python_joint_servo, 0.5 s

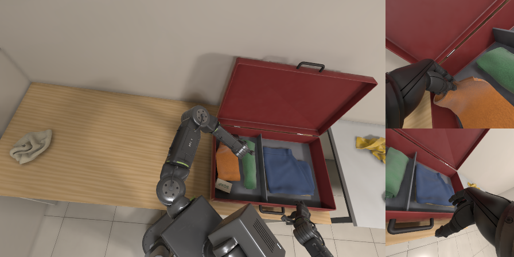R joints 106 62 -128 128 33 -51 83, 484 -208 988, 10 2 -99, 98 16 10, 71, tips 13 -2 105, 18 81 105, 3 81 105, -11 81 102, -23 82 89. L joints 91 36 -122 100 47 -77 124, 550 222 911, 3 2 -100, -72 -69 -4, 0, tips 13 -34 106, 18 -46 107, 1 -43 106, -11 -38 102, -23 -40 92. Torso joints 787. Base. Camera -13 129 1965, 38 26 -89, 74 -66 12
right.servo_j([1.842, 1.075, -2.231, 2.235, 0.575, -0.886, 1.449])
right.gripper.move(0.071)
right.move_thumb(0.013, -0.002, 0.105)
right.move_index(0.018, 0.081, 0.105)
right.move_middle(0.003, 0.081, 0.105)
right.move_ring(-0.011, 0.081, 0.102)
right.move_little(-0.023, 0.082, 0.089)
left.servo_j([1.597, 0.633, -2.135, 1.749, 0.823, -1.340, 2.165])
left.gripper.move(0.000)
left.move_thumb(0.013, -0.034, 0.106)
left.move_index(0.018, -0.046, 0.107)
left.move_middle(0.001, -0.043, 0.106)
left.move_ring(-0.011, -0.038, 0.102)
left.move_little(-0.023, -0.040, 0.092)
torso.move(0.787)
base.move(0.000, 0.000, 0.000)

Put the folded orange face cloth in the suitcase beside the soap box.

right.servo_j([1.846, 1.076, -2.230, 2.236, 0.579, -0.887, 1.446])
right.gripper.move(0.070)
right.move_middle(0.003, 0.082, 0.105)
left.servo_j([1.673, 0.548, -2.231, 1.860, 0.834, -1.423, 2.330])
left.move_thumb(0.017, -0.071, 0.086)
left.move_index(0.015, -0.024, 0.096)
left.move_middle(0.004, -0.032, 0.100)
left.move_ring(-0.011, -0.039, 0.102)
torso.move(0.786)
